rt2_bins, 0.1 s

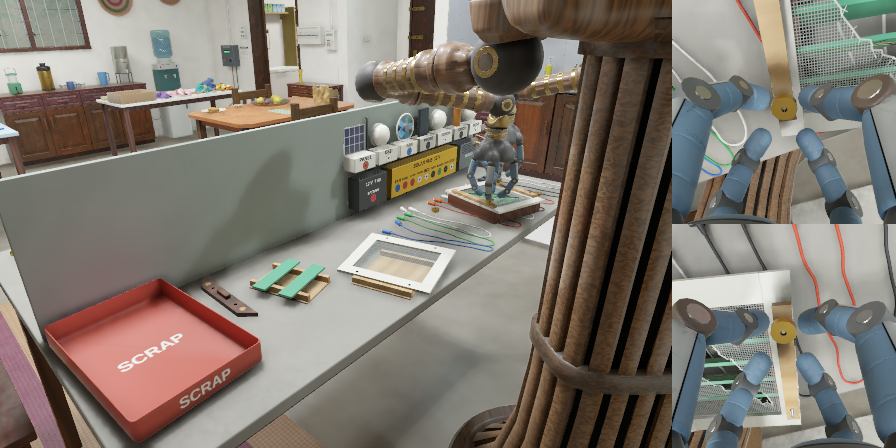R 802 -49 901, 0 0 -100, -40 -92 0, 43, tips 0 -31 178, 31 0 179, 0 31 178, -31 0 179. L 583 57 901, 0 0 -100, 89 -45 -1, 43, tips 0 32 179, 31 0 179, 0 -31 179, -31 0 179. Base. Camera -799 576 1397, 92 -1 -39, -2 -100 -3

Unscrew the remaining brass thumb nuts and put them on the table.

0 128 128 123 128 128 122 199 128 128 128 128 128 128 128 128 128 128 128 128 128 128 128 128 128 117 200 128 128 128 128 128 128 128 128 128 128 128 128 128 128 128
